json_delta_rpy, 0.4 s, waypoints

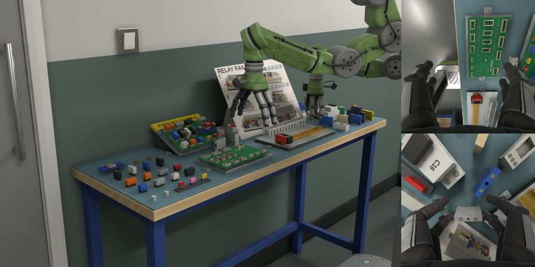R 416 -53 43, 0 -1 -100, -70 71 0, 67, tips 18 -42 147, 18 41 146, -18 32 147, -18 -33 147. L 279 518 163, 0 0 -100, 100 -4 0, 126, tips 18 74 147, 18 -74 147, -18 -74 147, -18 74 147. Base. Camera -643 1619 545, 70 -66 -29, -69 -73 -1

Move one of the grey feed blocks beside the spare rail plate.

{"right": {"position": {"x": 0.0, "y": -0.2, "z": -8.1}, "rotation": {"roll": -0.6, "pitch": 0.1, "yaw": 0.0}, "thumb": {"thumb_x": 0.0, "thumb_y": -0.1, "thumb_z": 0.0}, "index": {"index_x": 0.0, "index_y": 0.3, "index_z": 0.0}, "middle": {"middle_x": 0.0, "middle_y": -13.8, "middle_z": -3.0}, "ring": {"ring_x": 0.0, "ring_y": 13.6, "ring_z": -2.8}}, "left": {"position": {"x": 0.0, "y": -0.1, "z": 0.1}}}
